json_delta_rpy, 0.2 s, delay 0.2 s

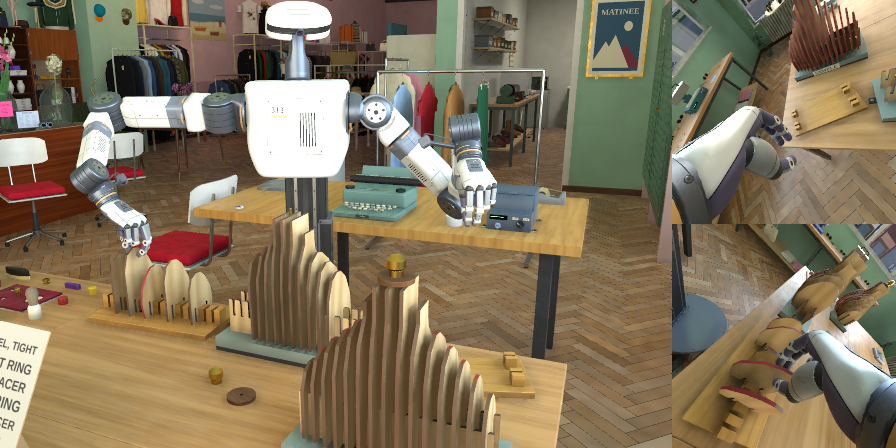R 348 -399 179, 0 0 -100, 25 97 0, 17, tips 15 31 124, 24 63 125, 6 63 125, -10 40 67, -22 39 60. L 440 440 293, 0 0 -100, -98 -17 0, 23, tips 15 -28 124, 23 -66 126, 6 -66 125, -10 -40 66, -22 -39 60. Base. Camera 1792 227 637, -96 -7 -26, -7 100 -1

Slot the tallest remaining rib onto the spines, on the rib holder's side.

{"right": {"grip": 0.14, "thumb": {"thumb_x": -0.1, "thumb_y": 1.7, "thumb_z": 1.0}, "index": {"index_x": -1.0, "index_y": -1.6, "index_z": 0.0}, "middle": {"middle_x": -1.0, "middle_y": -2.1, "middle_z": 0.0}}}
